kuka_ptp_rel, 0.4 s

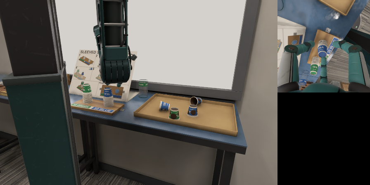R joints -88 -5 128 -28 -94 -141, 138 289 138, -1 -1 -100, -77 -64 2, 59, tips 0 -38 153, 33 19 152, -33 19 152. Torso joints 745. Base. Camera -27 -532 356, 31 90 -31, 94 -33 -1

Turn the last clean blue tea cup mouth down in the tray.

PTP_REL {A1 11.58, A2 -1.58, A3 -1.14, A4 -0.60, A5 -0.22, A6 4.80}
GRIP(60.1)
